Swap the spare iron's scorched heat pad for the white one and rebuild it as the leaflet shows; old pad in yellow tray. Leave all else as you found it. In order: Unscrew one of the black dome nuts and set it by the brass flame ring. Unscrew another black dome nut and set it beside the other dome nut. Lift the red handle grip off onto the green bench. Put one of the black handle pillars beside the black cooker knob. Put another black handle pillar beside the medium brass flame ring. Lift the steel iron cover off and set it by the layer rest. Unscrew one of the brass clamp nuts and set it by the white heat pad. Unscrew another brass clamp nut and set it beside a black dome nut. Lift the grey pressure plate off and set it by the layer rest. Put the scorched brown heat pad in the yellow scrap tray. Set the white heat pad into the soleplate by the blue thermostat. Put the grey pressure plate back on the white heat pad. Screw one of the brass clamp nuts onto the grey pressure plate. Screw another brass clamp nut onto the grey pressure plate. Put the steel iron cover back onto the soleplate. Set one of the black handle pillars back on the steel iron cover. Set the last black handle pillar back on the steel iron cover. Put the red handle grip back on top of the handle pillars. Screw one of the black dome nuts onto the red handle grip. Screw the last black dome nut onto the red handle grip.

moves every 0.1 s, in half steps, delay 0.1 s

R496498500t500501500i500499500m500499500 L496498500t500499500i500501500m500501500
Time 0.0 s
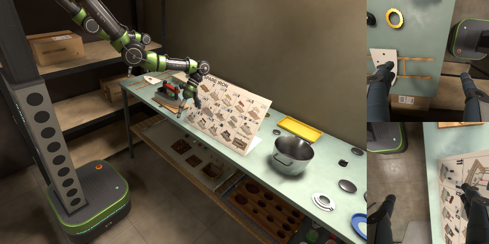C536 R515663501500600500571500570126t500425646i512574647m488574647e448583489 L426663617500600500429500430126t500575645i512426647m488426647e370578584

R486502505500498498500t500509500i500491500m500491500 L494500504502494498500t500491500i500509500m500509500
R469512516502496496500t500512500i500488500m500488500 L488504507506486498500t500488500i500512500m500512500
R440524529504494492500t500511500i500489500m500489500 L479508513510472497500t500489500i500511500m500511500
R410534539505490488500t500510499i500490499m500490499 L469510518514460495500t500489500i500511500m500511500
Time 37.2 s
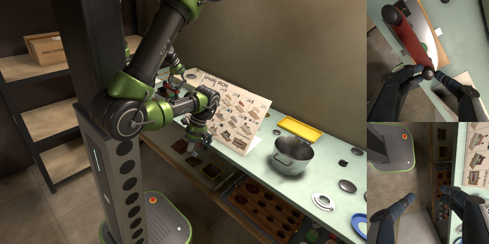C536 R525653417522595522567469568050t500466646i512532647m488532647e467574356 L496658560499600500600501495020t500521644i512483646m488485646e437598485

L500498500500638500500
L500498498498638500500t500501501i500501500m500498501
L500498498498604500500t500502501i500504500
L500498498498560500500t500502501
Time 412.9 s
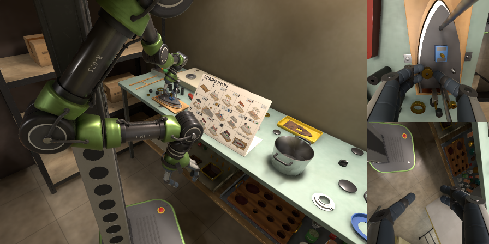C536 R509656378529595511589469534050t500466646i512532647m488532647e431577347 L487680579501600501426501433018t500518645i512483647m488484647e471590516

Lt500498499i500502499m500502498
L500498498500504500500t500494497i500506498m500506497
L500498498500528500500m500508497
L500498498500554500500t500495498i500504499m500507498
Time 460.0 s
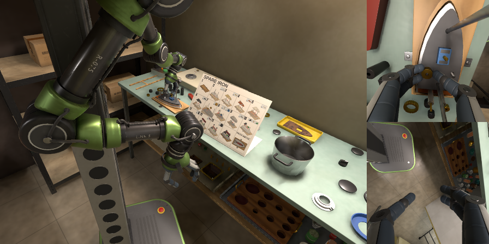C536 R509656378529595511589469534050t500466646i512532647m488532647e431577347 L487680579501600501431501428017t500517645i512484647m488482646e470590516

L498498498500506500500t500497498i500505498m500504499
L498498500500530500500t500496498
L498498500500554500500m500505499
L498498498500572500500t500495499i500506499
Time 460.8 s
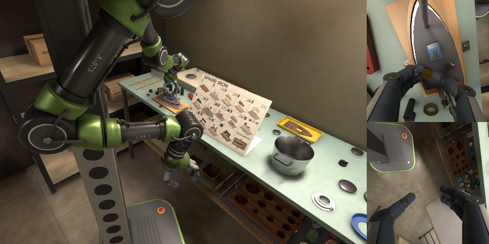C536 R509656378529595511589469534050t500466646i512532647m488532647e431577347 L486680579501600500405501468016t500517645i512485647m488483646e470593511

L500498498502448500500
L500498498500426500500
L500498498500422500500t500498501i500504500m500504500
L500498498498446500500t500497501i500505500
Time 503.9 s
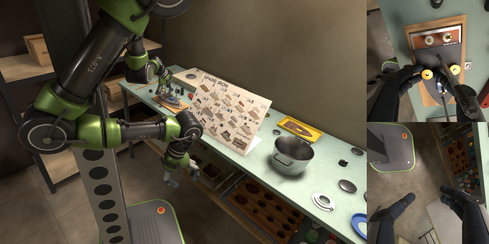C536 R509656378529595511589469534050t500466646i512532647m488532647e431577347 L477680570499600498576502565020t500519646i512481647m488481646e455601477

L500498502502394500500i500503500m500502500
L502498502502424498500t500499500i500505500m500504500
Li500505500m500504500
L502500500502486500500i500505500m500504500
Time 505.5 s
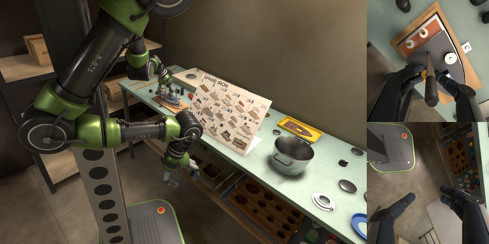C536 R509656378529595511589469534050t500466646i512532647m488532647e431577347 L478680570499600500599501512016t500517645i512485647m488484646e455601485

L500500500500378500500
L500498500502372500500
L500496500502380500500t500499500
L500498502502392500500t500499500i500498500m500499500
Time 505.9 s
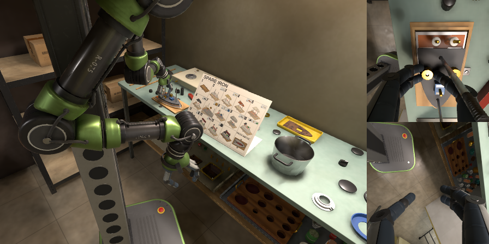C536 R509656378529595511589469534050t500466646i512532647m488532647e431577347 L477680570499600498566502575018t500519645i512484647m488483646e455601475

L500498502502418498500t500497501i500505500m500504501
L502498502502452498500t500501500
L502498500502480500500m500501500
Lt500497499i500502499m500503498
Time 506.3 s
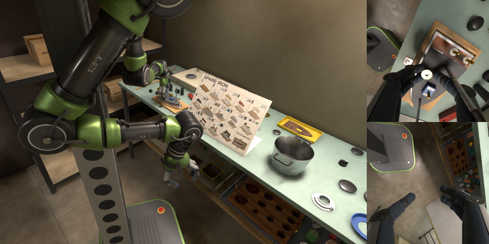C536 R509656378529595511589469534050t500466646i512532647m488532647e431577347 L477680570500600499535501594017t500519645i512485647m488484648e454601473

L502500500500518500500t500491497i500506497m500506497
L502500498500552500500t500486495i500509495m500510496
L502500498500582500500t500487495i500511495m500511496
L502500498500606500500t500490497i500509497m500509497
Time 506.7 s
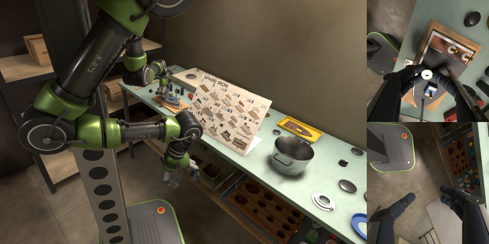C536 R509656378529595511589469534050t500466646i512532647m488532647e431577347 L477680570499600499556501583013t500516644i512487646m488485646e455601474

L502498498500620498500t500492498i500506498m500506498
L502498498500628498500
L502498498500626498500t500494498i500505498m500505499
L502498498500592498500t500498499i500502499m500502499
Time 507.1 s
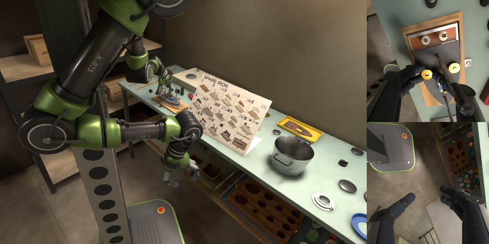C536 R509656378529595511589469534050t500466646i512532647m488532647e431577347 L478680570499600499594501533013t500516645i512486646m488486646e455601480

L500498500500546498500t500501500i500499500m500500499
L500500500500478500500t500502500i500499500m500499500
L500500502500422502500t500502500i500499500m500499500
L500498500500384502500m500499500
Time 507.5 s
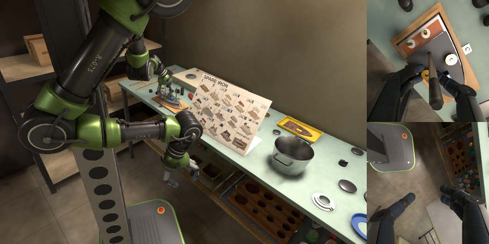C536 R509656378529595511589469534050t500466646i512532647m488532647e431577347 L477680570499600499597501522017t500518645i512484646m488483646e455601484

L500498500500372500500
L500498500502378498500
L500500500502388500500t500499500
L500498500504408500500t500501500i500505500m500504500
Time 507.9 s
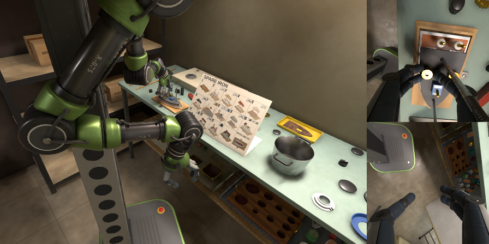C536 R509656378529595511589469534050t500466646i512532647m488532647e431577347 L477680570499600498564502577018t500519645i512484647m488483646e455601476

L502498502504442500500t500502501
Li500505500m500504500
Lt500500501i500501499m500501500
L500500500500510500500t500494498i500505498m500504498
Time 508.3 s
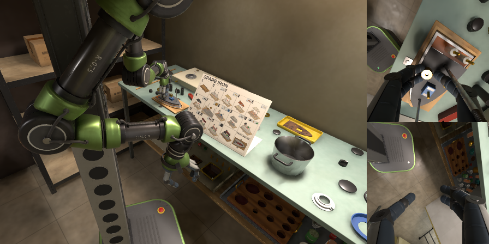C536 R509656378529595511589469534050t500466646i512532647m488532647e431577347 L477680570500600500534501594018t500520646i512486647m488485647e454601473

L502500498498540500500t500488496i500509496m500508497
L502500500498572500500t500487495i500511496m500510496
L502500500500600500500t500491496i500509496m500508497
L502498498500616498500t500491496i500510496m500508497
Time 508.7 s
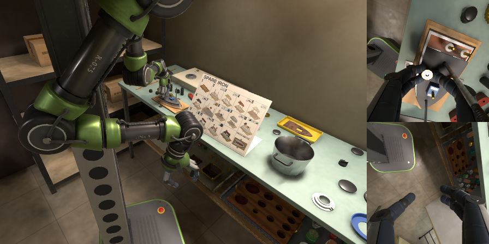C536 R509656378529595511589469534050t500466646i512532647m488532647e431577347 L477680570499600498565502576012t500516644i512488646m488487646e455601475

L502498498500626498500
L502498498500630498500t500490497
L502498498500604498500
L502498498500562498500t500490496m500508497
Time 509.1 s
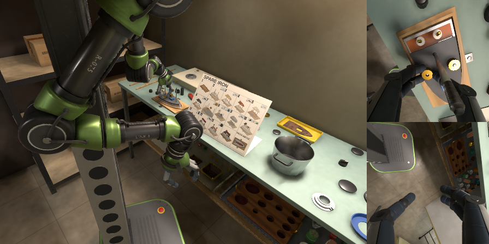C536 R509656378529595511589469534050t500466646i512532647m488532647e431577347 L477680570499600500599501513012t500516644i512488646m488487646e455601485

Lt500489496i500511496m500509497
hold
hold
Lt500490496i500511496
L502498500500500500500t500495498i500505498m500505498
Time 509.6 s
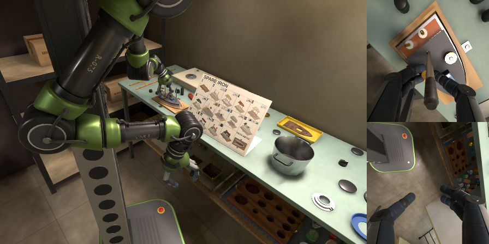C536 R509656378529595511589469534050t500466646i512532647m488532647e431577347 L477680570499600500600501502012t500516644i512487646m488487646e456600487

L500498500500492500500t500501500i500500499m500499500
L500498500500456500500t500502500i500498500m500498500
L500498500500412502500t500503500i500498500m500498500
L500498500500382502500
L500500500502372500500
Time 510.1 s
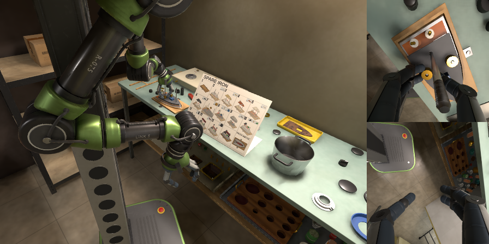C536 R509656378529595511589469534050t500466646i512532647m488532647e431577347 L477680570499600499594502533017t500519644i512485646m488484646e455601481

L500498500502378500500
L500498500504388500500t500499500
L500498502504410500500t500498501i500505500m500504500
L502498502504444500500t500500501
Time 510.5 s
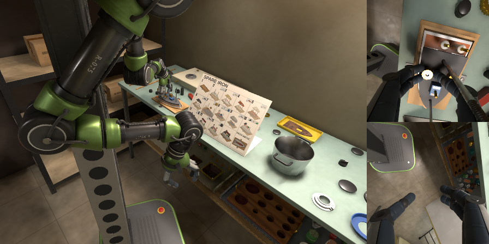C536 R509656378529595511589469534050t500466646i512532647m488532647e431577347 L477680570499600498550502587018t500519644i512485646m488484646e455601474

Lt500502501i500499500m500504500
Lt500498499i500503499m500503499
L502500500500514500500t500492497i500507497m500507497
L502502498498546500500t500487494i500511495m500511495
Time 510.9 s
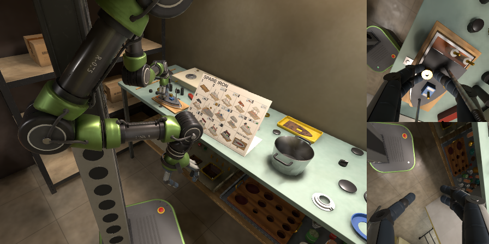C536 R509656378529595511589469534050t500466646i512532647m488532647e431577347 L477680570499600499534501594018t500519645i512485647m488484647e454601473

L502500500498576500500
L502500500500600498500t500490497i500509497m500509497
L502498498500616498500
L502498498500628498500
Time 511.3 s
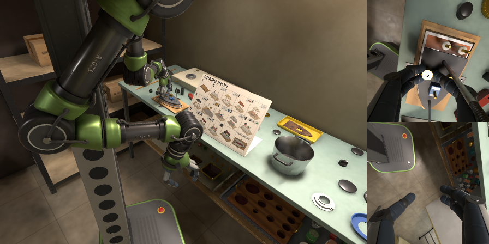C536 R509656378529595511589469534050t500466646i512532647m488532647e431577347 L477680570499600499572502569013t500517644i512487646m488486646e455601477

L502498498500630498500t500491497i500508497m500507497
L502500498500602498500t500496499i500503499m500503499
Lt500500499i500499500m500499500
L502500498500490498500t500502500i500498500m500498500
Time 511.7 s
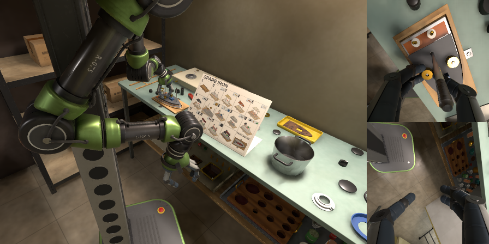C536 R509656378529595511589469534050t500466646i512532647m488532647e431577347 L477680570499600500600501507014t500517644i512486646m488485646e455600486

L500498500500430500500
L500498500500390500500
L500498500500372500500
L500498500502376500500t500498500
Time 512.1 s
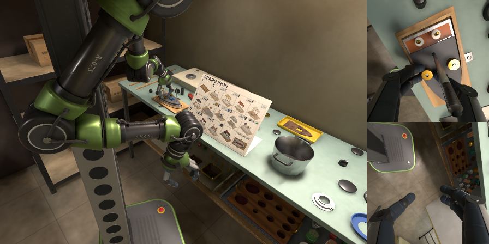C536 R509656378529595511589469534050t500466646i512532647m488532647e431577347 L477680570499600499589502546018t500519644i512485646m488483646e455601479

L500498500502386500500t500499500i500498500m500499500
L500498502504402500500t500502501i500499500m500504500
L502498502502434500500
hold
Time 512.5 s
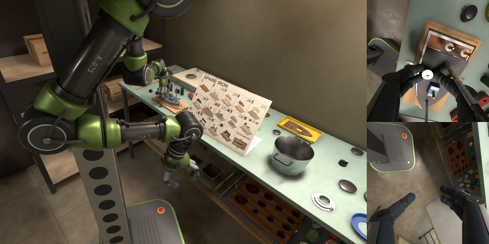C536 R509656378529595511589469534050t500466646i512532647m488532647e431577347 L477680570499600498547502588018t500519645i512484646m488483646e455601474

Lt500498499i500502499m500501499
L500500500502506500500t500492497i500506498m500505497
L500500498500534500500t500487495i500510496m500509496
L500500498500566500500t500488496i500510497
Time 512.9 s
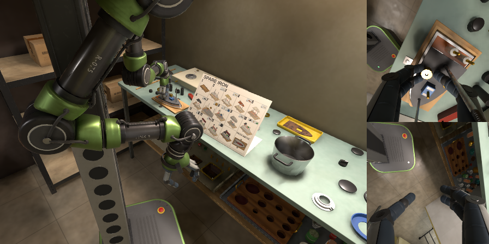C536 R509656378529595511589469534050t500466646i512532647m488532647e431577347 L477680570500600499537501593014t500516644i512485646m488485646e454601473

L500500498500594500500m500509497
L500498498500614498500t500494499i500505499m500505499
L502498498500626498500t500493497i500505498m500505498
L502498498500630498500t500491497i500506498m500506498
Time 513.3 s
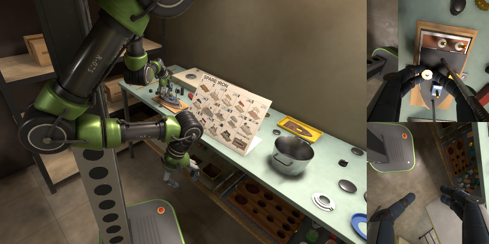C536 R509656378529595511589469534050t500466646i512532647m488532647e431577347 L477680570498600499574502567012t500516644i512487646m488487645e455601476

L502498500500612498500t500495498i500504499m500504499
L502498500500572498500t500499500i500501500m500501500
L500498500500512498500t500502500i500499500m500499500
L500500500500446500500m500499499
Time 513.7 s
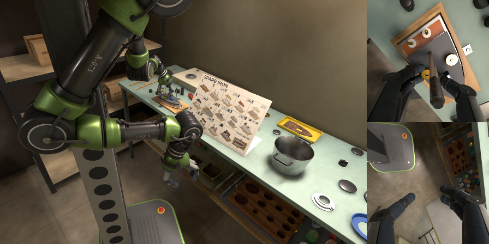C536 R509656378529595511589469534050t500466646i512532647m488532647e431577347 L478680570499600500600501504013t500516644i512486646m488486646e455601486

L498500502500400500500
L500500500500376500500i500499500
L500498500500374500500
L500498500502382500500
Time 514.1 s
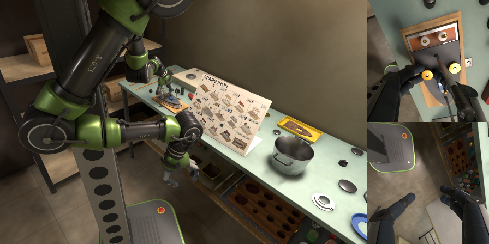C536 R509656378529595511589469534050t500466646i512532647m488532647e431577347 L477681570499600499587502549017t500518644i512485646m488484646e455601479

L500498502502394500500t500503501m500499501
L502498502502424498500i500504500m500502501
L502498502502458498500
L502498500502486500500i500499501m500504501
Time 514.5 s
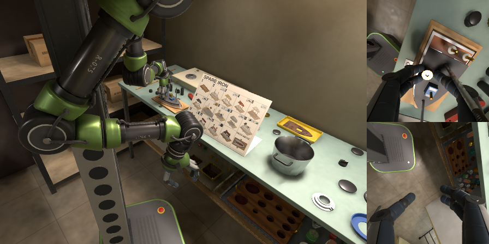C536 R509656378529595511589469534050t500466646i512532647m488532647e431577347 L477680570500600499537501593019t500521645i512485646m488484646e454601473

Lt500497499i500502499m500502499
L502500498500526500500t500492497i500506497m500506497
L502502498498558500500t500487495i500510495m500510495
L502500500500588500500t500489496i500510496
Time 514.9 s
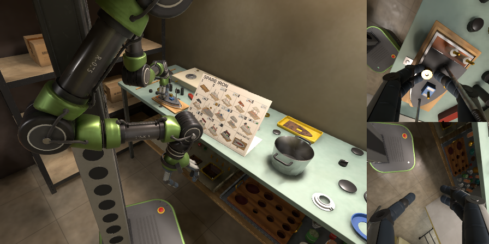C536 R509656378529595511589469534050t500466646i512532647m488532647e431577347 L477680570500600499541501591015t500518644i512486646m488486646e455601473

L502498500500608500500t500492498i500507498m500506498
L502498500500622498500t500495499i500505499m500504499
L502498498500628498500
L502498498500622498500t500497499i500504499m500503499
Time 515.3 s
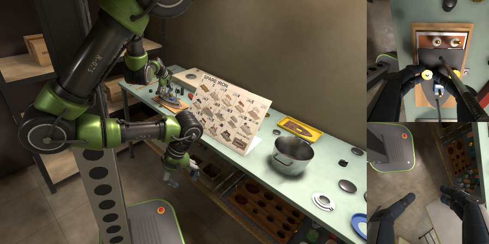C536 R509656378529595511589469534050t500466646i512532647m488532647e431577347 L477680570498600499583502556013t500516644i512487646m488487646e455601478

L502498498500584498500t500499500i500501500m500501500
L502498500500534498500t500501500i500499500m500499500
L500498500500464500500
L500500502500412500500
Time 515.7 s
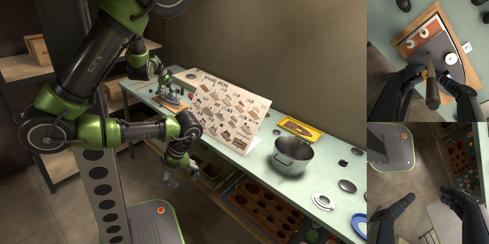C536 R509656378529595511589469534050t500466646i512532647m488532647e431577347 L478680570499600500600501505014t500517644i512485646m488486646e455600486

L500500500500380500500
L500498500502372500500
L500498500502380500500m500502499
L500498500502390500500t500499499i500501499m500502499
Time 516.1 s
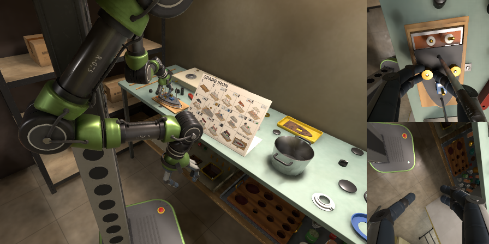C536 R509656378529595511589469534050t500466646i512532647m488532647e431577347 L477681570499600498580502560016t500518644i512485646m488484646e455601478

L500498500502414500500t500503502i500504501m500504501
L502498502502448498500t500501501i500500501m500499500
Lt500496499i500503499m500504499
Lt500489496i500507496m500508496
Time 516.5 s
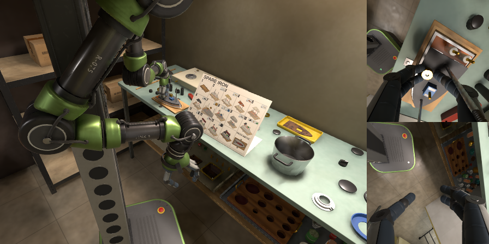C536 R509656378529595511589469534050t500466646i512532647m488532647e431577347 L477680570500600499537501593018t500520645i512486647m488484647e454601473

L502500498500516500500t500488496i500510496m500511496
L502500498500548502500m500511496
L502500498500578500500
L504500498500602500500t500492497i500508497m500509497
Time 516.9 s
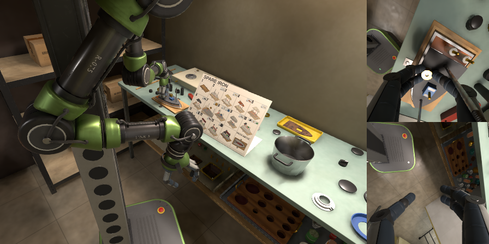C536 R509656378529595511589469534050t500466646i512532647m488532647e431577347 L477680570499600499549501587013t500516644i512487646m488485646e455601474

L504500498500618498500t500494498i500505498m500506498
L504500498500628498500
L502500496500630498500t500493498m500507498
L502498496500596498500t500494498m500506498
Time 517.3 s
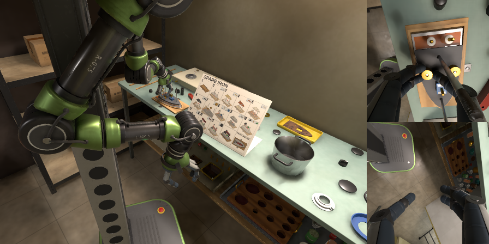C536 R509656378529595511589469534050t500466646i512532647m488532647e431577347 L477680570499600499590502544014t500517644i512487646m488485646e455601480

L502498496500554498500
hold
Lt500493498i500507498m500508498
Lt500491497i500508497m500509497
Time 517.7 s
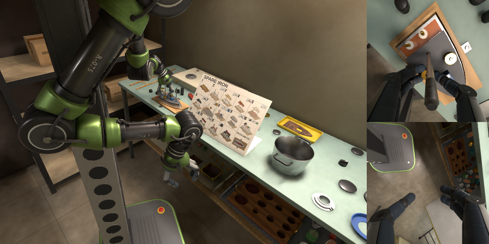C536 R509656378529595511589469534050t500466646i512532647m488532647e431577347 L478680570500600500600500502014t500517644i512486646m488485646e455600487

Lt500490496i500509496m500510496
L500500498
hold
Li500509497
Lt500492497i500507498m500509497
Lt500497499i500503499m500504499
L500498498500496502500t500501500i500499500m500499500
L500500500500464502500t500501500i500499500m500499500
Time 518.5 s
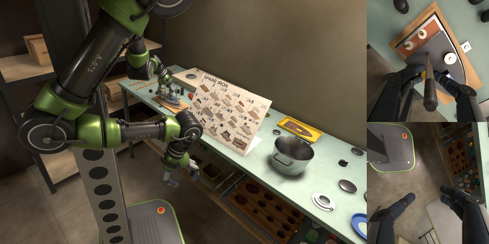C536 R509656378529595511589469534050t500466646i512532647m488532647e431577347 L478680570500600500600500502013t500516644i512487646m488485646e456600487

L500500500500420502500t500501500m500499500
L500500500500386500500
L500498500502370500500
L500496500502376500500
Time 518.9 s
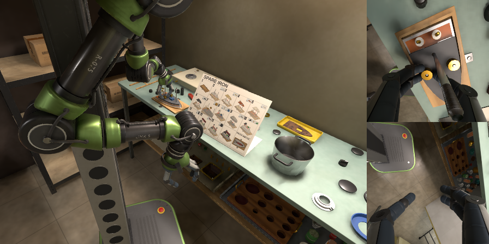C536 R509656378529595511589469534050t500466646i512532647m488532647e431577347 L477681570499600498588502547017t500518644i512485646m488483647e455601479

L500496502502386500500
L500498504504404500500t500503501i500499500m500505500
L500498504504438500500
Lm500505500
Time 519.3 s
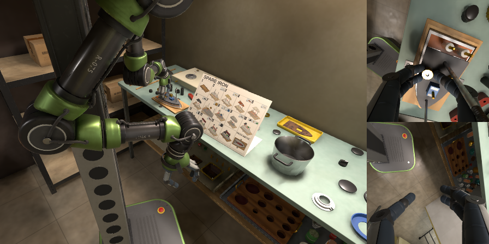C536 R509656378529595511589469534050t500466646i512532647m488532647e431577347 L477681570499600498541502591018t500519644i512485646m488484647e455601473

Lt500498500i500502500m500502499
L500500500500506500500t500492498i500506498m500506497
L500500498500538500500t500487495i500510496m500510495
L502500498500570500500i500510497m500510496
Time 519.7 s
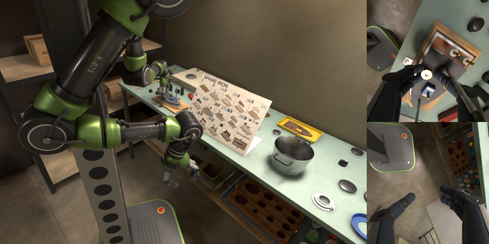C536 R509656378529595511589469534050t500466646i512532647m488532647e431577347 L477680570500600499537501593014t500517644i512486646m488485647e454601473

L502498500500598500500t500490496i500509497m500510496
L502498500500614498500
L502498500500624498500t500492498i500507498m500507498
L502498500502630498500m500508498
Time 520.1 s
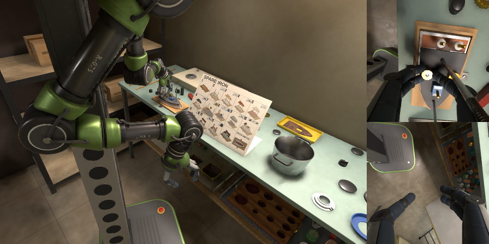C536 R509656378529595511589469534050t500466646i512532647m488532647e431577347 L477681570499600499582502558012t500516643i512488645m488487646e455601479

L502498500502608498500t500496499i500504499m500504499
L502498500500568498500t500500499i500500499m500500499
L502498500500504498500t500502500i500499500m500499500
L500498502500442500500m500500499
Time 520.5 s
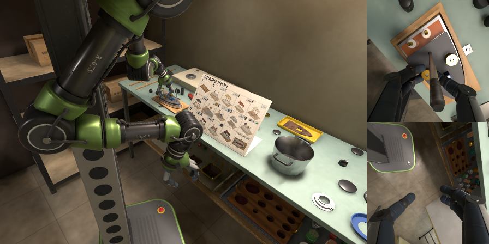C536 R509656378529595511589469534050t500466646i512532647m488532647e431577347 L478681570499600500600501504014t500517644i512486646m488485646e455601486

L498498502500396502500
L498498500500374500500
L500498500500374500500
L500498500502384500500t500499499
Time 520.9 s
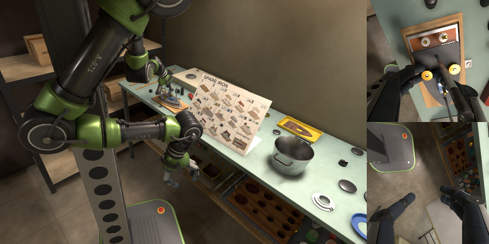C536 R509656378529595511589469534050t500466646i512532647m488532647e431577347 L477681570499600499586502551016t500518644i512486646m488484646e455601479

L502498502502396500500t500503501m500499500
L502500500504428500500i500503501
Li500499500
Lt500496499i500504499m500505499
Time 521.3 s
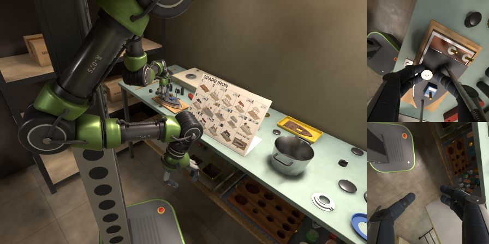C536 R509656378529595511589469534050t500466646i512532647m488532647e431577347 L477680570500600499540502592019t500520644i512486646m488483646e455601474

L502500498500500500500t500490497i500508497m500509498
L502500498498528500500t500487495i500510496m500511496
L502500498498560500500
L504500498498590500500t500491497i500509497m500510497
